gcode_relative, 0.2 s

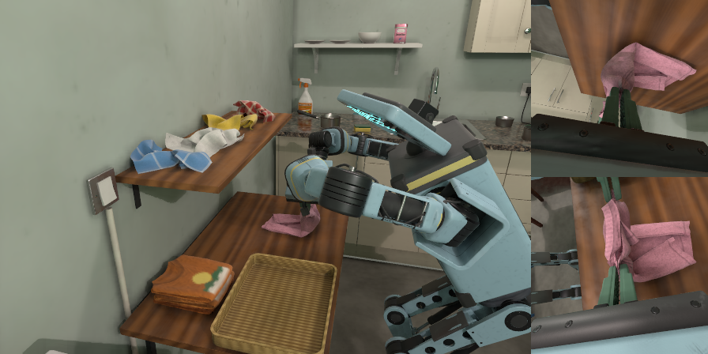R 468 -107 927, -1 59 -81, 100 0 -1, 4. L 480 28 925, -1 -59 -81, 100 -1 -1, 5. Base. Camera 321 1162 1491, 24 -90 -37, -97 -26 -1

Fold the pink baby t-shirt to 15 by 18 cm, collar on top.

T1 G91 G1 X19.4 Y-0.6 Z-3.9 A2.2 B-0.3 C0.0 S2.9
T2 G91 G1 X17.1 Y-0.5 Z-4.0 A-2.3 B-0.3 C0.4 S4.2
